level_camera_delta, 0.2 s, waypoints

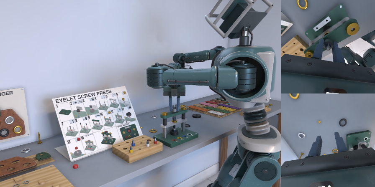R 230 346 1530, 1 100 1, 64 0 -77, 37. L 166 377 1283, 0 100 1, 99 0 -17, 25. Base. Camera 540, -1 22 98, 100 3 0

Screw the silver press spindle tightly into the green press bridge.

R500500500 L499500499500488501475 B500500500
